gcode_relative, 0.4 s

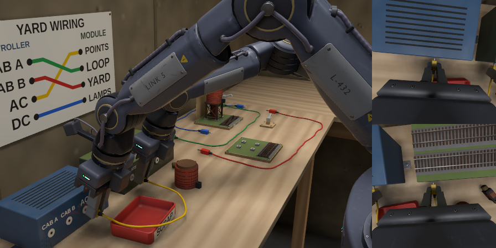R 609 135 42, 33 0 -94, 0 -100 0, 12. L 609 295 42, 33 1 -94, 1 -100 0, 12. Base. Camera 136 816 454, 44 -84 -33, -88 -47 0

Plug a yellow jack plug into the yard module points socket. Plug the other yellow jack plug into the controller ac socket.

T1 G91 G1 X10.6 Y0.1 Z0.4 A0.0 B0.0 C0.0 S0.1
T2 G91 G1 X10.7 Y0.2 Z-0.6 A-0.2 B-0.1 C-0.4 S0.0
M100 (base) -0.3 0.0 0.0
